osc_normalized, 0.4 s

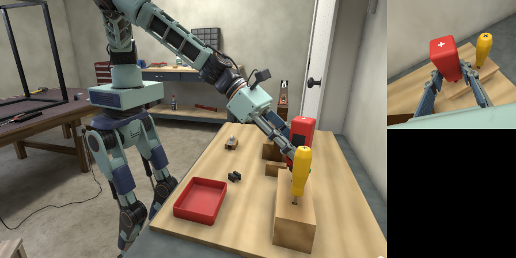R 779 -206 167, 79 -11 -60, -12 -99 2, 41. Camera 835 -728 398, -50 79 -35, 85 53 -3

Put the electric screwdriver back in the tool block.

[0.005, -0.001, -0.004, 0.002, 0.006, -0.001, 0.17]
